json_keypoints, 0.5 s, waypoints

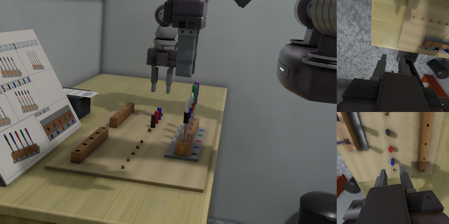R 478 -186 109, 0 0 -100, 100 5 0, 35. L 347 320 256, 0 0 -100, 1 -100 0, 34. Base. Camera 256 1071 369, 15 -96 -25, -98 -17 9
{"right": {"points": [478.4, -185.9, 229.1, 450.6, -187.3, 109.2, 505.1, -184.3, 109.0]}, "left": {"points": [347.2, 320.2, 376.5, 347.0, 293.2, 256.5, 346.6, 347.0, 256.5]}, "base": [0.0, 0.0, 0.000]}

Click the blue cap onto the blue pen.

{"right": {"points": [477.4, -185.8, 157.0, 450.4, -186.0, 36.9, 504.9, -185.5, 37.1]}, "left": {"points": [347.1, 320.4, 376.4, 346.8, 293.3, 256.4, 346.5, 347.1, 256.4]}, "base": [0.1, 0.0, 0.001]}
